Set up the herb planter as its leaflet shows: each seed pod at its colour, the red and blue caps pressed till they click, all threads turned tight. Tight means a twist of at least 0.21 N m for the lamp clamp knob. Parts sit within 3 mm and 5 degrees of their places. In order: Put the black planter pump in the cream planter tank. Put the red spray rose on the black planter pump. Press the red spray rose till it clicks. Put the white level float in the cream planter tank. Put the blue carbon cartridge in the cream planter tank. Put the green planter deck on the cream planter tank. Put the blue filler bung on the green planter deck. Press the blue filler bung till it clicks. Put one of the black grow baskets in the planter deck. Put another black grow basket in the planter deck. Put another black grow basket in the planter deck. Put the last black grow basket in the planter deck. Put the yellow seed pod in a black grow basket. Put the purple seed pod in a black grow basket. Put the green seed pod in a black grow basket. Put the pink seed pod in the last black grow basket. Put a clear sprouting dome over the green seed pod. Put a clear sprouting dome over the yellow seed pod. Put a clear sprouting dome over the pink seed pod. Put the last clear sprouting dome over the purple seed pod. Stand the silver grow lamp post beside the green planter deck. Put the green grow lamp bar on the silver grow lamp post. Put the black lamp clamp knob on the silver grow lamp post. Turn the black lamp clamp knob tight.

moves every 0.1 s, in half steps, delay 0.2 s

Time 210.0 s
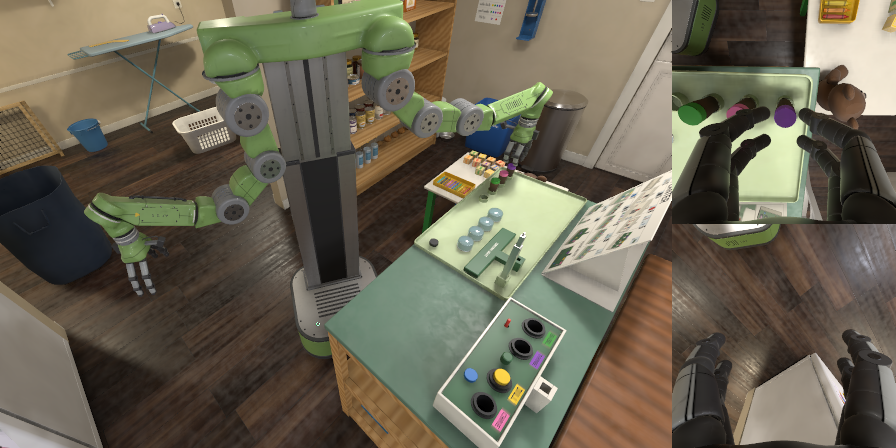C544 R343687405500600500512500401126t518426647i518574647m482574647r482426647e406652438 L666689527500600500574500567031t518524646i518477647m482477647r482524647e594625499

L498526500
L500524500
L500520500
L498510500
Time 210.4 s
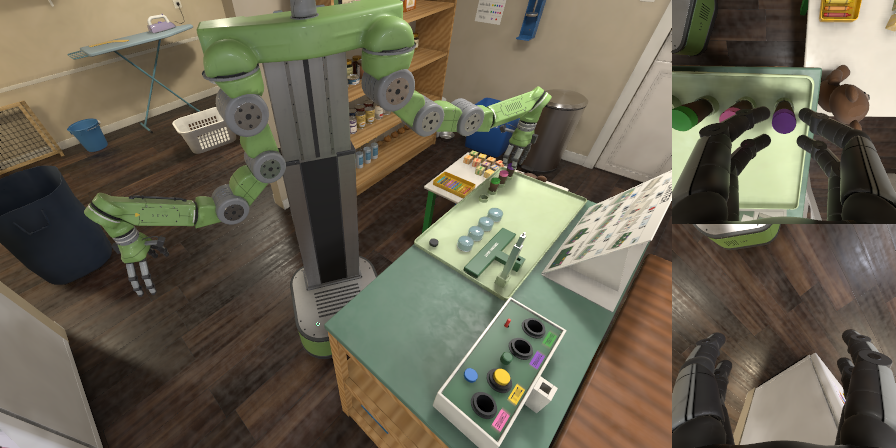C544 R343687405500600500512500401126t518426647i518574647m482574647r482426647e406652438 L666694527500600500574500567031t518524646i518477647m482477647r482524647e595626499

L498502500
hold
hold
hold
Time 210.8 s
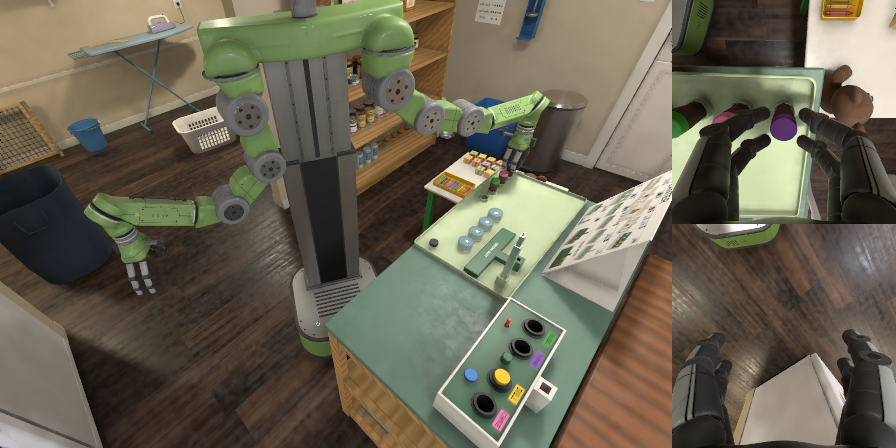C544 R343687405500600500512500401126t518426647i518574647m482574647r482426647e406652438 L666696527500600500574500567031t518524646i518477647m482477647r482524647e595626499

Lt500496500i500506500m500506500r500495500
hold
Lt500496500i500506500m500506500r500495500
Lt500496500i500506500m500506500r500495500
Lt500496500i500506500m500506500r500495500
Lt500496501i500506500m500506500r500495500
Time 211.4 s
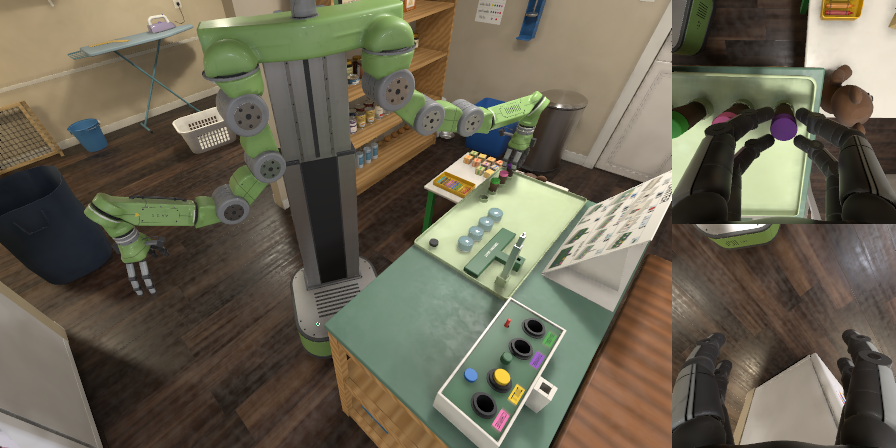C544 R343687405500600500512500401126t518426647i518574647m482574647r482426647e406652438 L666696527500600500574500567021t518519646i518483647m482483647r482519647e595626499

Lt500496501i500505500m500505500r500494500
Lt500495500r500495500
Lt500497498i500504498m500504498r500497498
Lt500496497i500509496m500508496r500494497
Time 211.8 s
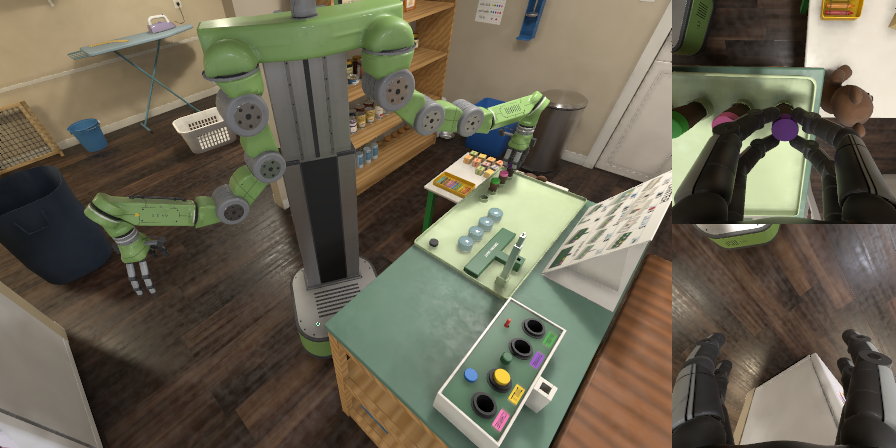C544 R343687405500600500512500401126t518426647i518574647m482574647r482426647e406652438 L666696527500600500574500567010t518514647i518488647m482488647r482513647e595626499

Lt500497498
Li500507498m500506498
Li500505498m500505498r500494498
hold
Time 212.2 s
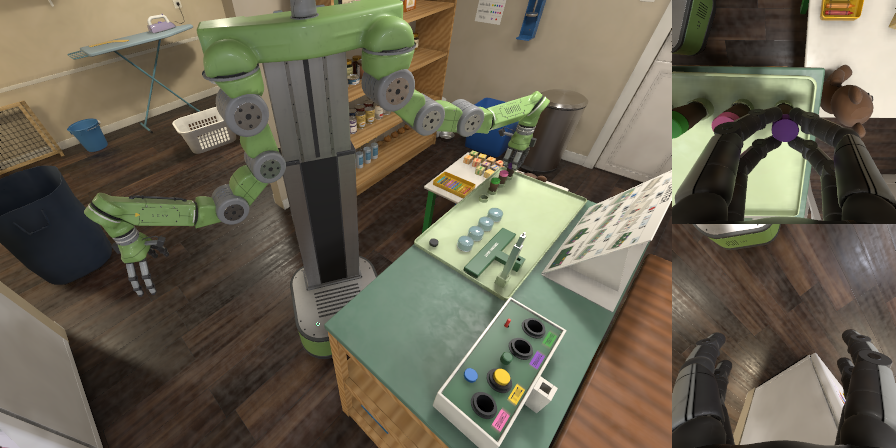C544 R343687405500600500512500401126t518426647i518574647m482574647r482426647e406652438 L666696527500600500574500567007t518513646i518490646m482491646r482512646e595626499

hold
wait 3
L498474499
L497450495
L495438470500502500500
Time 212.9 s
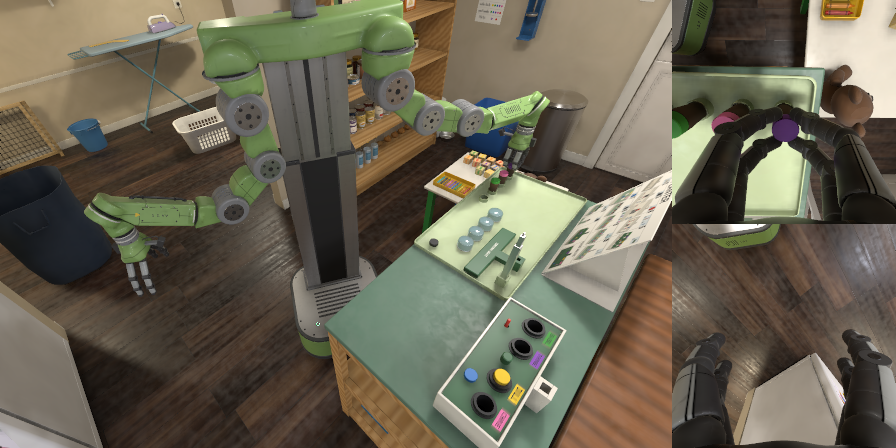C544 R343687405500600500512500401126t518426647i518574647m482574647r482426647e406652438 L666694527500600500574500567007t518513646i518490646m482491646r482512646e594626499

L492436440
L490452414500504502500
L488470396
L486484388
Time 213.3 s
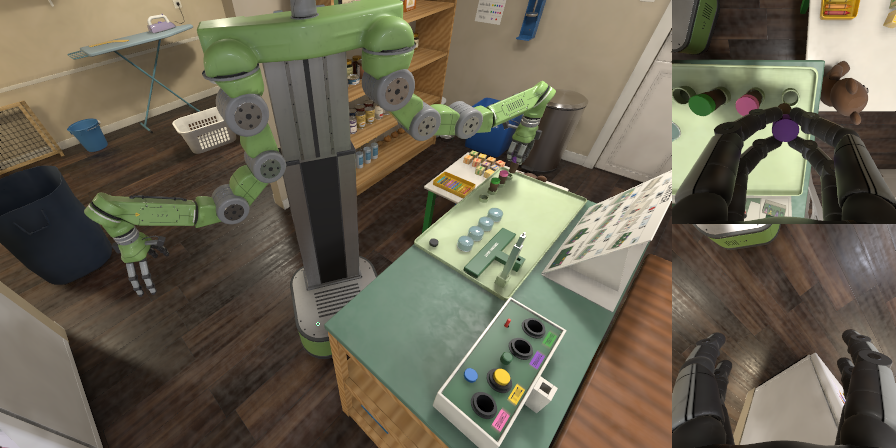C544 R343687405500600500512500401126t518426647i518574647m482574647r482426647e406652438 L665683518501600500575499566007t518513646i518490646m482491646r482512646e591628493

L486488388498502500500
L488488388498504500500
L488488388
L486488390499502502500
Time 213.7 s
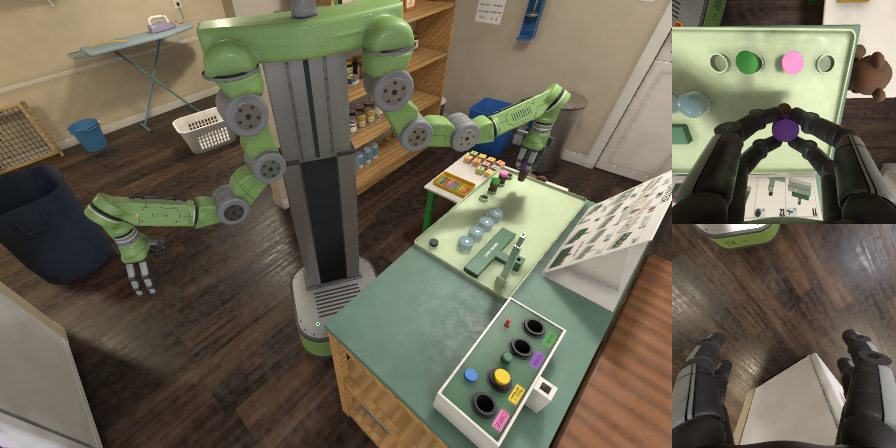C544 R343687405500600500512500401126t518426647i518574647m482574647r482426647e406652438 L663679491501600500576499565007t518513646i518490646m482491646r482512646e587632481

L486490388499504502500
L486488388m500504499
L486486390500502500500
L484488391500502500500
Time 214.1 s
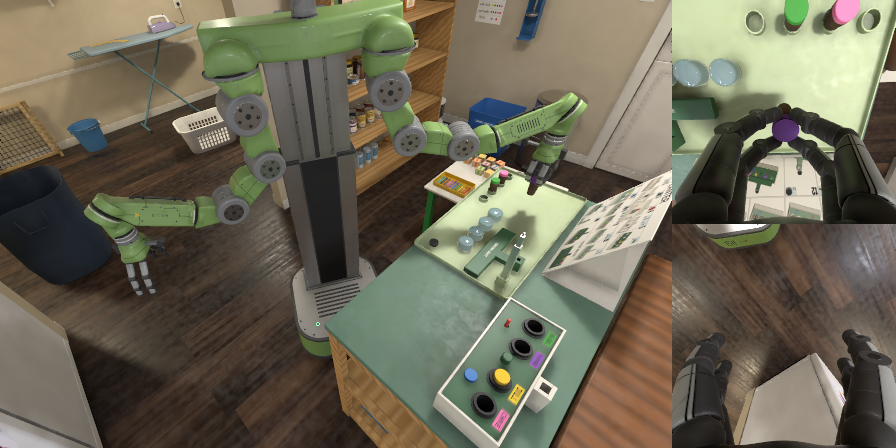C544 R343687405500600500512500401126t518426647i518574647m482574647r482426647e406652438 L660677467500600500578499563007t518513646i518490646m482491646r482512646e585633470

L481488394498504500500
L477488394
L475486395498502500500
L469488394
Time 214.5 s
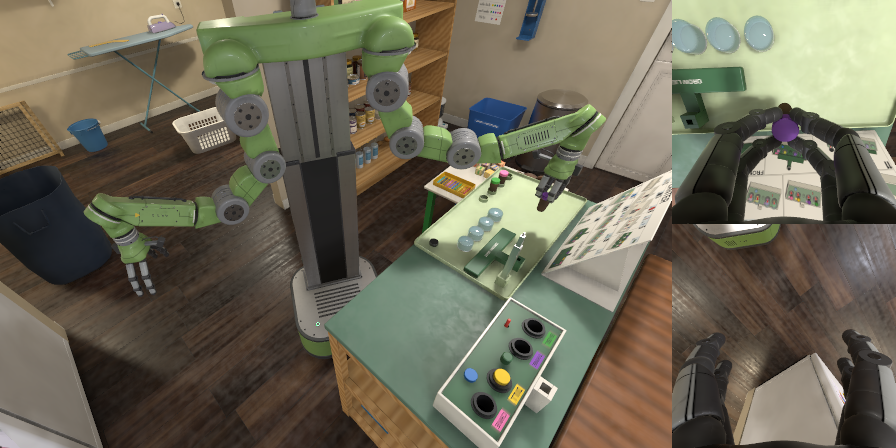C544 R343687405500600500512500401126t518426647i518574647m482574647r482426647e406652438 L657675446500600501579499561007t518513646i518490646m482490646r482512646e584633460

L465488395498502500500
L460486399500504500500
L456486401
L452488402498502500500
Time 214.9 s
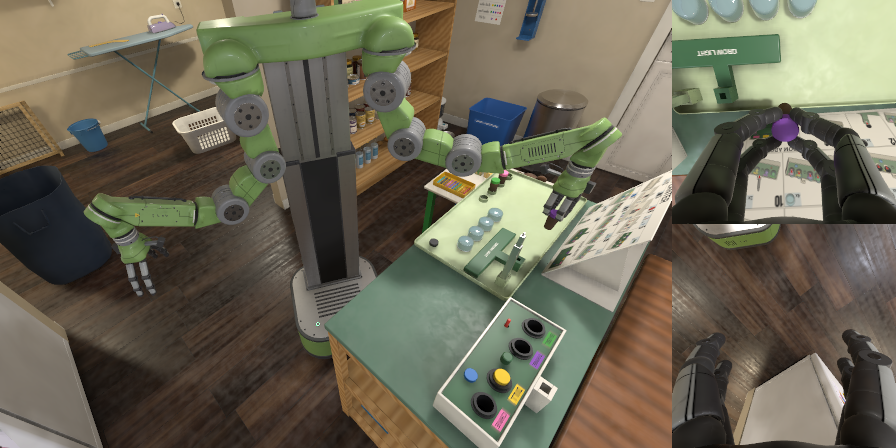C544 R343687405500600500512500401126t518426647i518574647m482574647r482426647e406652438 L650672423500600501580499560007t518513646i518490646m482490646r482512646e581632449

L449488405498504500500
L443486407e480486458
Re500500500 L439486408498502500500e474480459
L438488412498502500500
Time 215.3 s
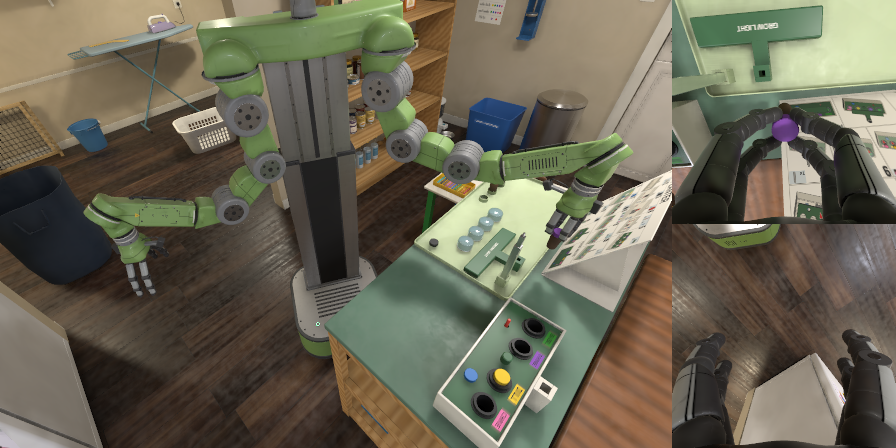C544 R343687405500600500512500401126t518426647i518574647m482574647r482426647e406652438 L638669398500600501581499558007t518513646i518490646m482490646r482512646e577630439

L436488412498504500500
L434486413
L434488413500502500500
L434488413500502500500
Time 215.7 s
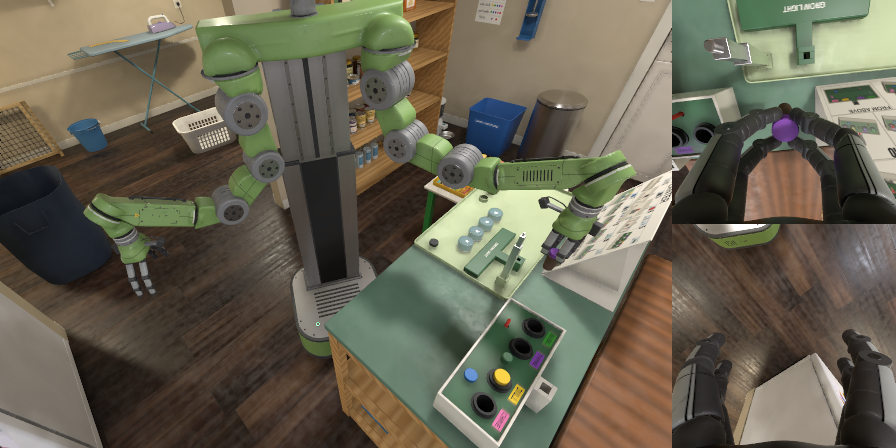C544 R343687405500600500512500401126t518426647i518574647m482574647r482426647e406652439 L626667381500600500582500557007t518513646i518490646m482490646r482512646e572627430

L434486413498504500500
L434486413
L434488413498502500500
L434490413498502500500
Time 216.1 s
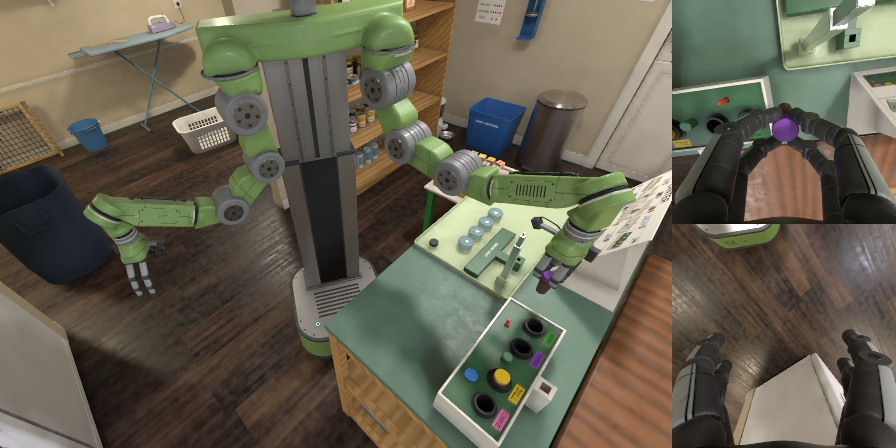C544 R343687405500600500512500401126t518426647i518574647m482574647r482426647e406652439 L610665359500600501584499555007t518513646i518490646m482490646r482512646e567624419

L437494414498504500500
L443510425
L452526437
L471536464
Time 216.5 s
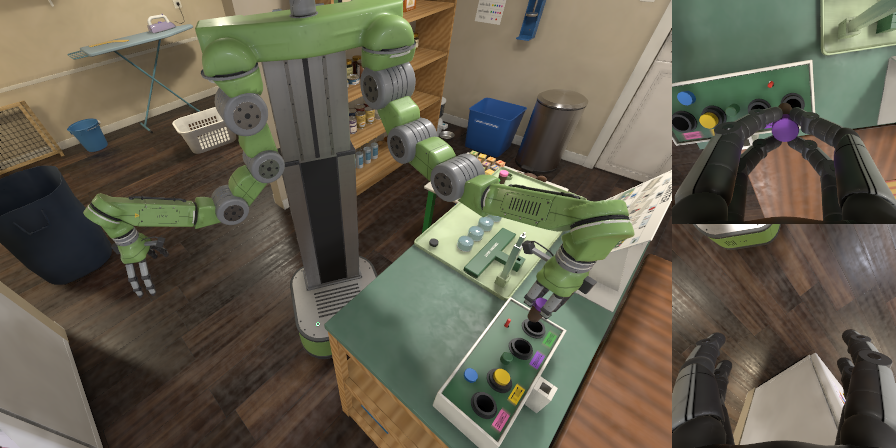C544 R343687405500600500512500401126t518426647i518574647m482574647r482426647e406652439 L598664342500600501585499553007t518513646i518490646m482490646r482512646e562618407

L491534488
L500524502
hold
L503500503498502500500
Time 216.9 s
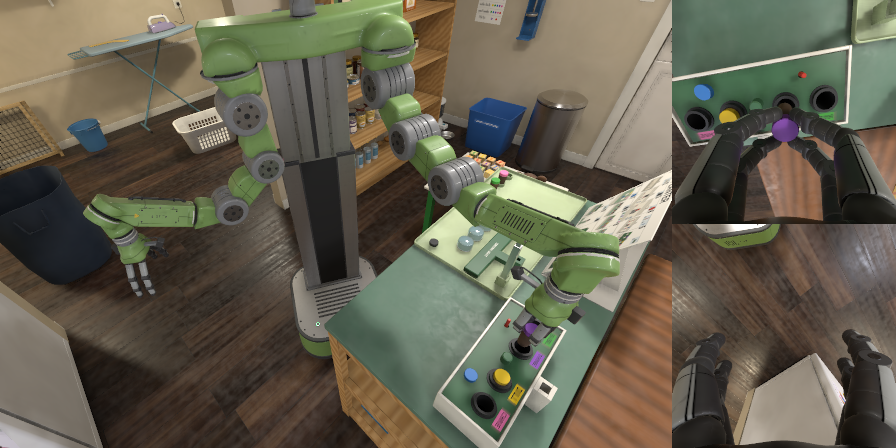C544 R343687405500600500512500401126t518426647i518574647m482574647r482426647e406652439 L592671335500600501585499553007t518513646i518490646m482490646r482512646e560618404

hold
hold
hold
hold
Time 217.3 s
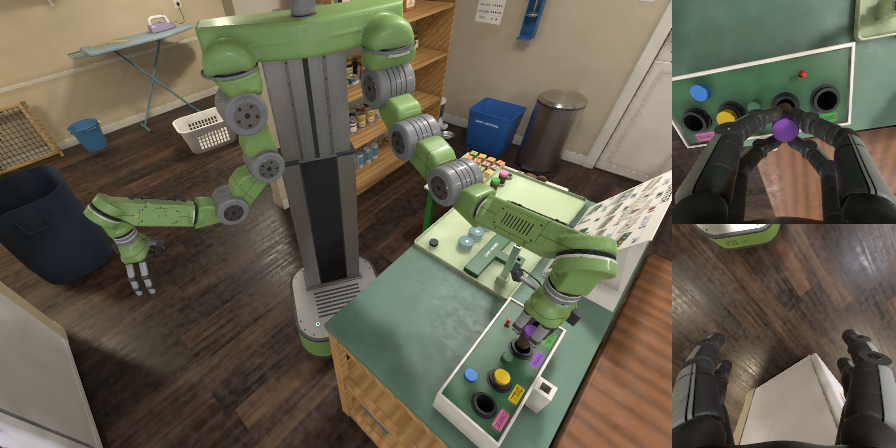C544 R343687405500600500512500401126t518426647i518574647m482574647r482426647e406652439 L592672335500600500585500553007t518513646i518490646m482490646r482512646e560618404

hold
hold
L501496506
hold
L501498506i501506498m501505498r501493497
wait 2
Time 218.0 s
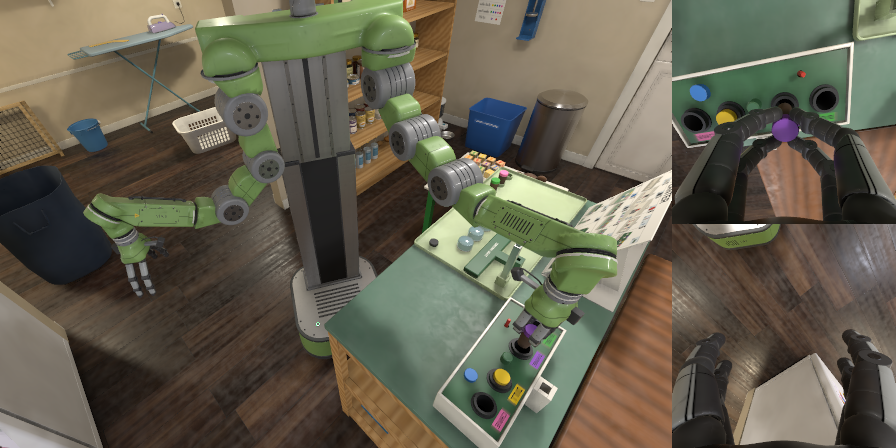C544 R343687405500600500512500401126t518426647i518574647m482574647r482426647e406652439 L593671335500600500585500552007t518513646i518490646m482490646r482512646e560619405

L499508502
L500518502
L500526502
L500532502
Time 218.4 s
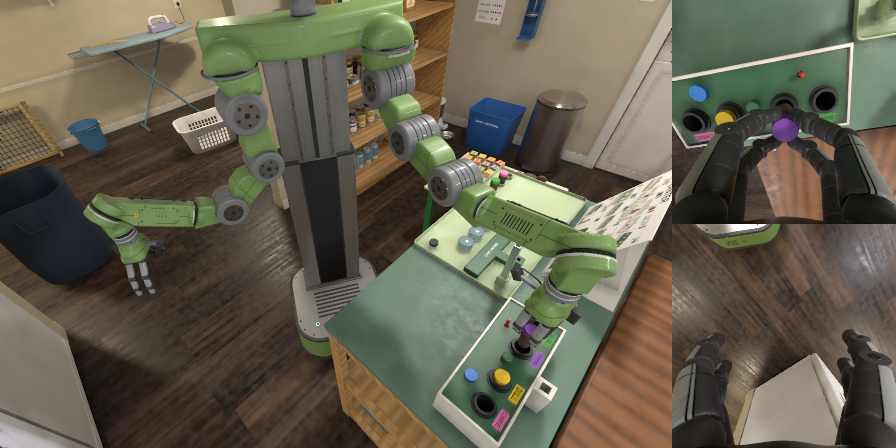C544 R343687405500600500512500401126t518426647i518574647m482574647r482426647e406652439 L593673335500600500585500553007t518513646i518490646m482491646r482512646e560619405

L501546504
L500550502
L500542502
L500528502
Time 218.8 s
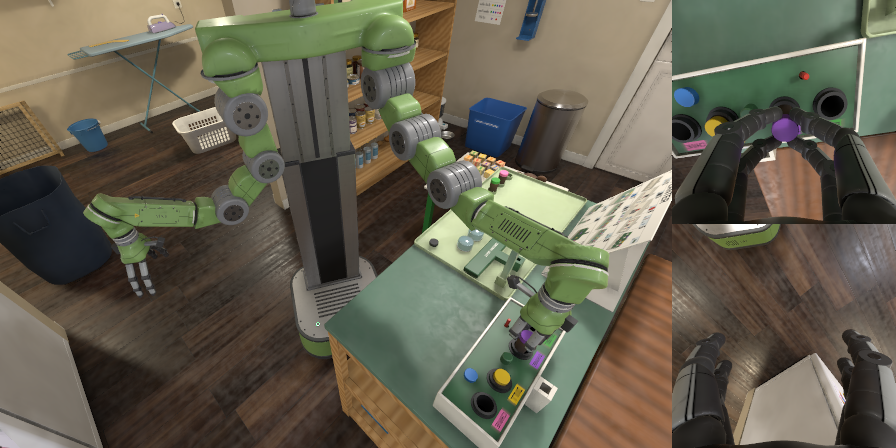C544 R343687405500600500512500401126t518426647i518574647m482574647r482426647e406652439 L593682335500600501585500552007t518513646i518490646m482491646r482512646e560621405

L499514504
hold
hold
hold
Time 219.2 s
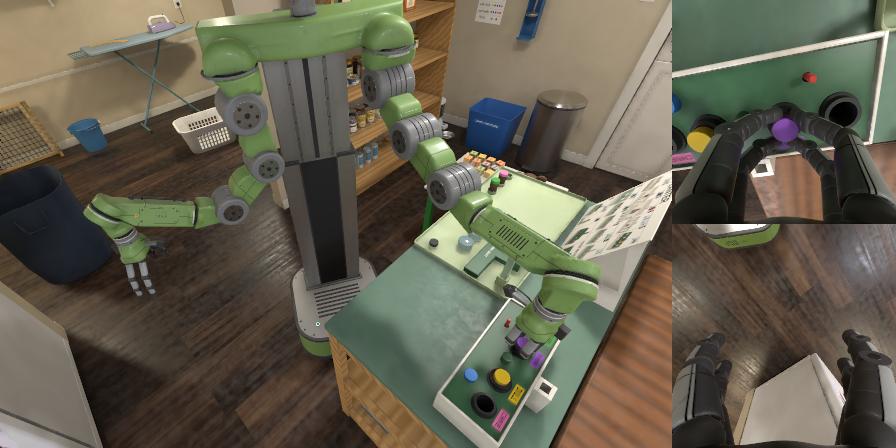C544 R343687405500600500512500401126t518426647i518574647m482574647r482426647e406652439 L593687335500600500585500553007t518513646i518491646m482491646r482512646e560622405

hold
L501500504t500498499i501504498m501503498r501496498
L501498504t500499500i500501500m500501500r500498500
Lt500501500i500499500m500499500r500501500
Lt500501500i500499500m500499500r500501500
Lt500502500i500498500m500498500r500502500
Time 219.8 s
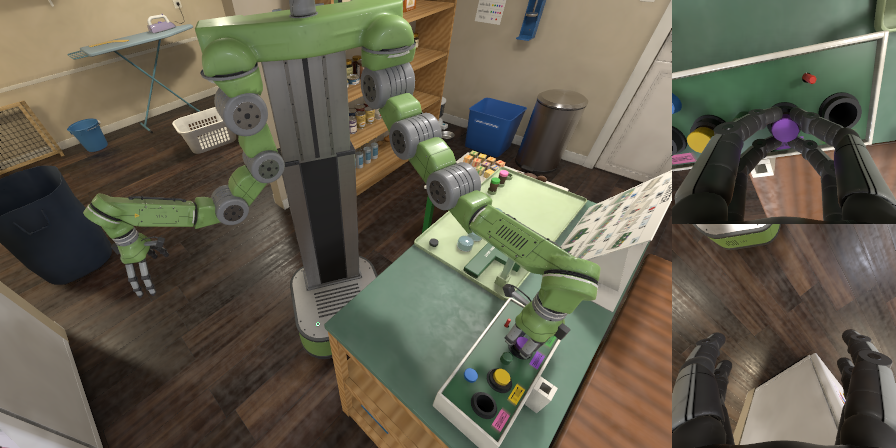C544 R343687405500600500512500401126t518426647i518574647m482574647r482426647e406652439 L593687335500600500585500553008t518514646i518490646m482490646r482513646e560622405

Lt500503500i500497500m500497500r500502500
Lt500507500i500492500m500492500r500506500
Lt500509500i500486500m500487500r500511500
Lt500506500m500490500r500510500
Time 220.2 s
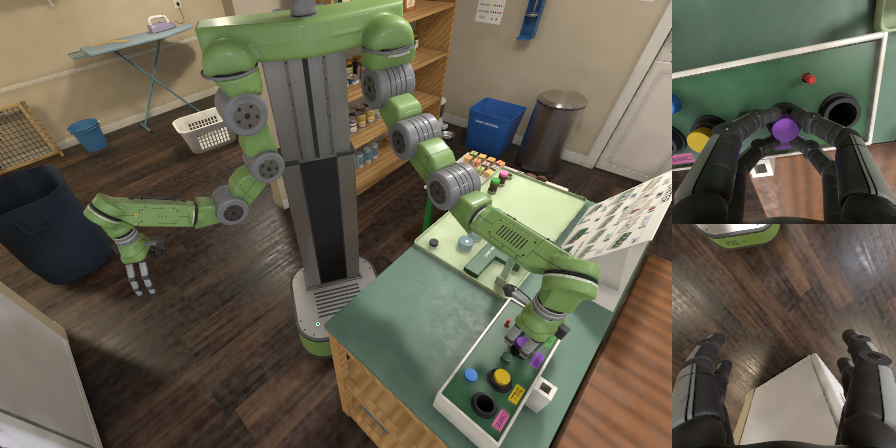C544 R343687405500600500512500401126t518426647i518574647m482574647r482426647e406652439 L593687335500600500585500553013t519517646i518488646m482488646r482515646e560622405

Lt500502500i500493500r500506500
L500494502i500499500r500501500
L501476504
L504454509
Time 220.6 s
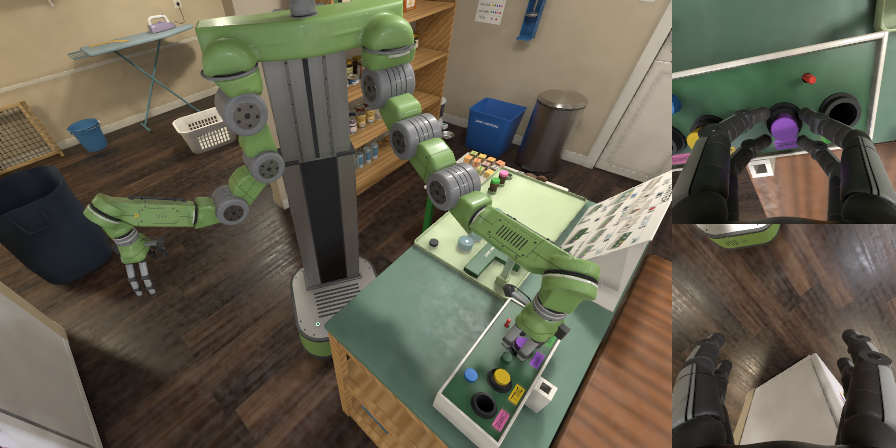C544 R343687405500600500512500401126t518426647i518574647m482574647r482426647e406652439 L593687335500600500585500553032t519524646i518475646m482477646r482525646e560622405

L518444533500498500500
L537446559
L549462579502496500500
L558476589
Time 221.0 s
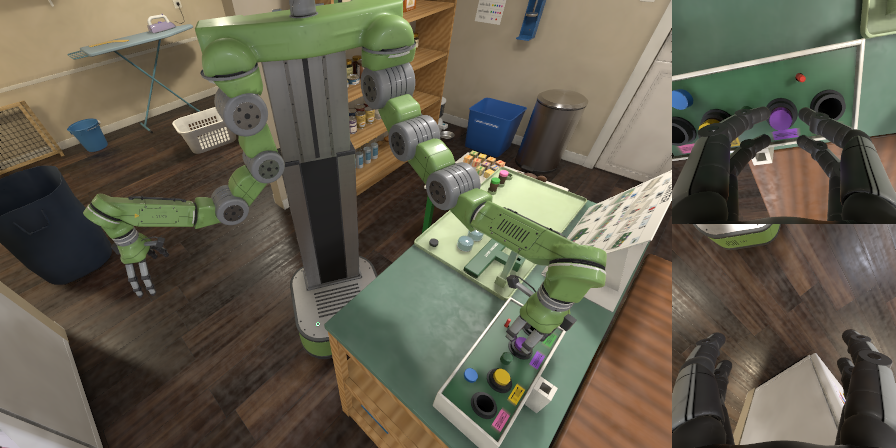C544 R343687405500600500512500401126t518426647i518574647m482574647r482426647e406652439 L597676341500600499585500553031t519523646i518476646m482477646r482524646e561625410

L561486592502496501500
L561490594
L561490594502498500500
L561490594502498500500
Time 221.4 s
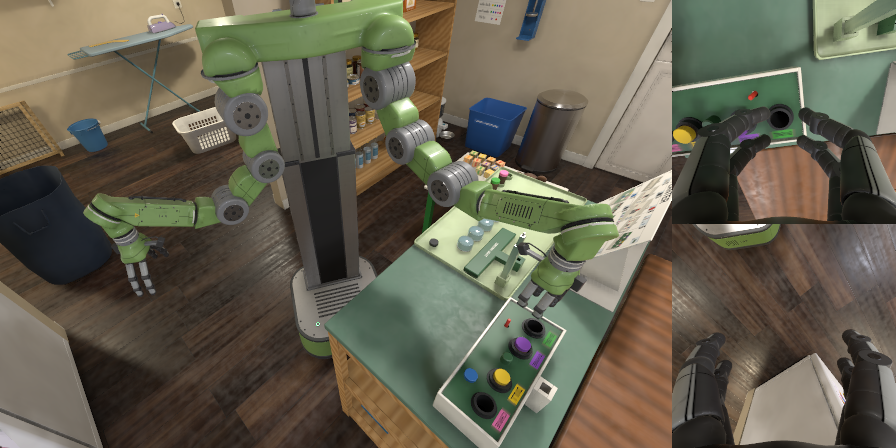C544 R343687405500600500512500401126t518426647i518574647m482574647r482426647e406652439 L609672361500600499583500555031t519523646i518476646m482477646r482524646e566631421

L561490594502496501500
L561492594502496501500
L558492597
L554494598502498500500
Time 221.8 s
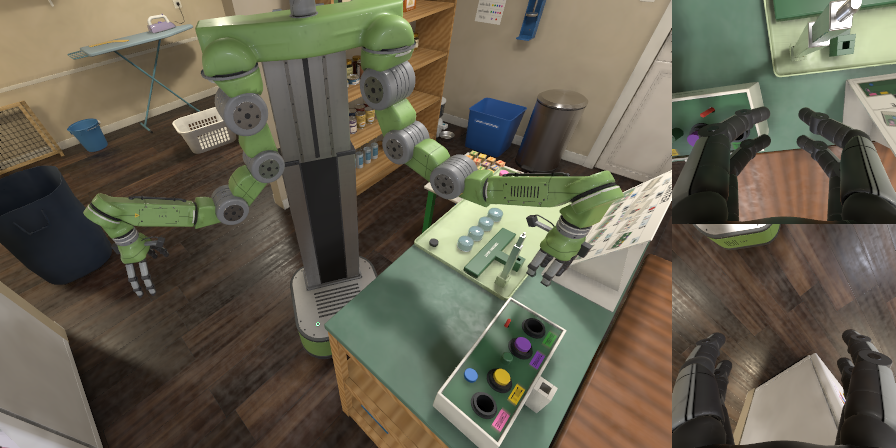C544 R343687405500600500512500401126t518426647i518574647m482574647r482426647e406652439 L622670380500600499582500557031t519523646i518476646m482477646r482524646e570632432

L550494599502496500500
L546496600502496500500
L540498601
L535500605500496500500
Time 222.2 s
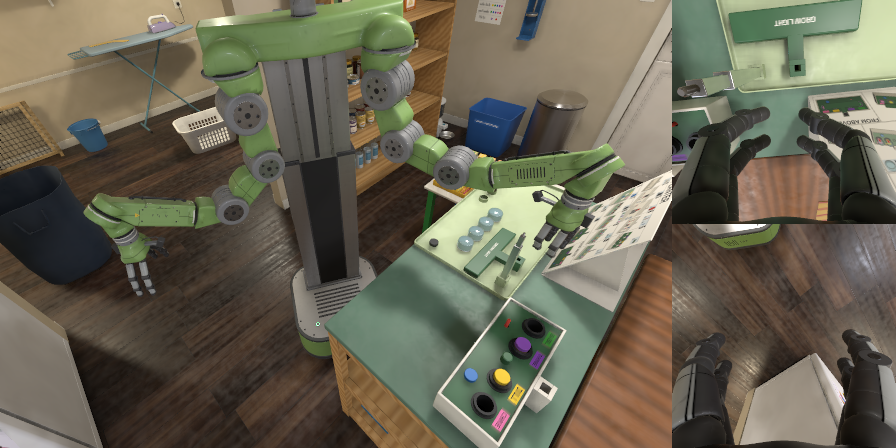C544 R343687405500600500512500401126t518426647i518574647m482574647r482426647e406652438 L632669399500600500581500559031t519523646i518476646m482477646r482524646e573632442

L529500606
L525502607502496500500
L519506608
L514508610502498501500
